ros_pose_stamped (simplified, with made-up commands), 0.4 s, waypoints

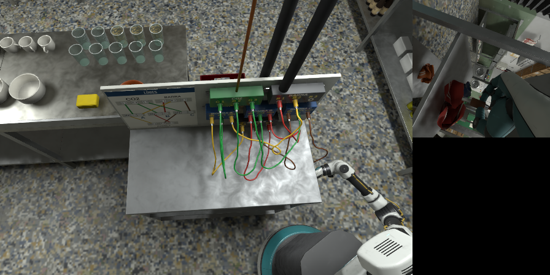R 523 -206 584, 81 46 -36, -48 88 2, 3, tips 17 34 106, 18 58 108, 7 45 63, -10 42 56, -22 42 50. Base. Camera 528 396 2003, 30 -20 -93, -56 -83 -1
pose: {position: {x: 0.5225, y: -0.2056, z: 0.5835}, orientation: {x: -0.199, y: 0.800, z: 0.149, w: 0.546}}
gripper: {position: 0.0027}
thumb: {thumb_x: 0.0174, thumb_y: 0.0336, thumb_z: 0.1065}
index: {index_x: 0.0183, index_y: 0.0576, index_z: 0.1084}
middle: {middle_x: 0.0068, middle_y: 0.0451, middle_z: 0.0625}
ring: {ring_x: -0.0098, ring_y: 0.0422, ring_z: 0.0559}
little: {little_x: -0.0221, little_y: 0.0420, little_z: 0.0505}
base: {forward: 0.0000, left: 0.0000, turn_left: 0.000}

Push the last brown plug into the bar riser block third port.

pose: {position: {x: 0.4647, y: -0.2478, z: 0.6004}, orientation: {x: -0.199, y: 0.799, z: 0.151, w: 0.548}}
gripper: {position: 0.0000}
thumb: {thumb_x: 0.0199, thumb_y: 0.0548, thumb_z: 0.0929}
index: {index_x: 0.0232, index_y: 0.0354, index_z: 0.0926}
middle: {middle_x: 0.0068, middle_y: 0.0451, middle_z: 0.0624}
ring: {ring_x: -0.0099, ring_y: 0.0417, ring_z: 0.0565}
little: {little_x: -0.0218, little_y: 0.0421, little_z: 0.0504}
base: {forward: 0.0000, left: 0.0001, turn_left: 0.000}
